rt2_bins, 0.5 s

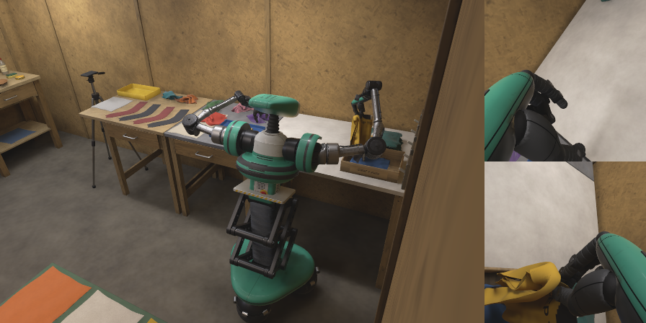R 493 -351 296, 10 -18 -98, 51 85 -10, 0, tips 15 37 124, 20 52 126, 5 52 125, -13 47 122, -28 49 109. L 448 228 201, 14 -10 -99, -81 57 -17, 33, tips 15 -13 125, 15 -80 126, 6 -43 74, -10 -40 66, -22 -39 60. Base. Camera -1395 -652 1164, 74 42 -53, 46 -89 -5

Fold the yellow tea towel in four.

0 121 84 125 108 133 175 254 128 128 128 128 128 128 128 128 128 128 128 128 128 128 128 128 128 128 128 128 128 166 128 128 128 128 128 128 128 128 128 128 128 128 128 128 128 128 128 128
